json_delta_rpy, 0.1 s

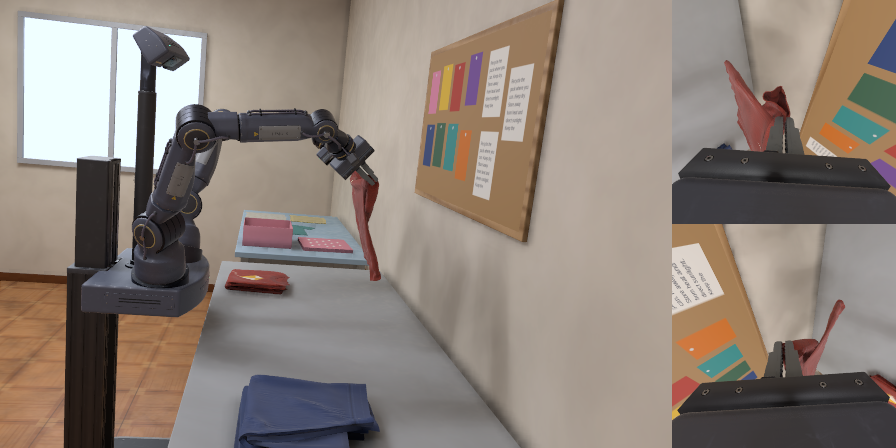R 630 -224 521, 70 42 -58, -64 0 -77, 4. L 629 226 520, 70 -42 -58, 64 0 77, 3. Base. Camera 361 -1756 642, 12 98 -16, 99 -10 10

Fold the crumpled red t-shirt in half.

{"right": {"position": {"x": 1.9, "y": -0.2, "z": -1.0}, "grip": 0.00}, "left": {"position": {"x": 1.9, "y": -0.1, "z": -1.0}, "grip": 0.00}}
